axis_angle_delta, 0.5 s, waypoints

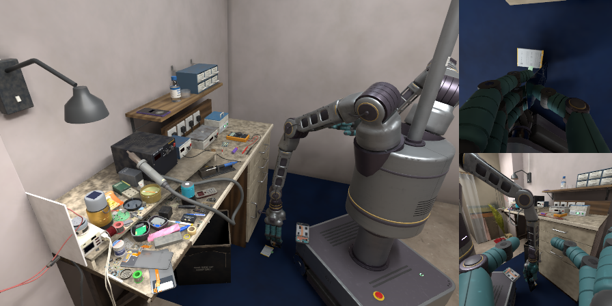R 501 -147 812, 0 100 1, 100 0 0, 74, tips 0 -53 232, 37 161 210, 0 50 235, -37 164 207. L 449 305 133, -10 -3 -99, 66 -75 -5, 0, tips 0 6 227, 37 -16 235, 0 -15 237, -37 -16 236. Camera -701 1115 1503, 81 -34 -47, -39 -92 -1

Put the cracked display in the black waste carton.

right position: 0.0 0.2 0.0; gripper: 7.4; thumb: 0.0 0.0 0.0; index: 0.0 0.4 -0.4; middle: 0.0 0.1 0.0; ring: 0.0 0.0 -0.1
left position: -1.3 -2.6 2.0; rotation: -0.08 -0.18 0.98 2.1; thumb: 0.0 -1.4 -0.6; index: 0.0 1.5 -0.6; middle: 0.0 1.8 -0.8; ring: 0.0 1.6 -0.7
